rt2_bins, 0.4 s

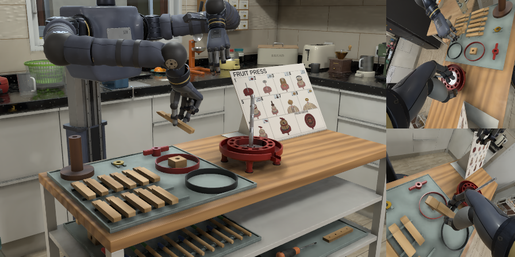R 559 -208 176, -13 -11 -99, -8 99 -10, 17, tips 16 30 124, 24 62 125, 7 63 125, -10 42 56, -22 41 51. L 506 68 292, 2 20 -98, -51 85 16, 25, tips 15 -27 124, 23 -67 126, 6 -67 125, -10 -40 66, -21 -39 59. Base. Camera 1328 -1183 499, -57 78 -27, 81 59 0

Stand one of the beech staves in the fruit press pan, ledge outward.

0 93 172 148 128 159 156 248 128 128 128 128 128 128 128 128 128 128 128 128 128 128 128 94 89 135 164 135 36 188 128 128 128 128 128 128 128 128 128 128 128 128 128 128 128 128 128 128
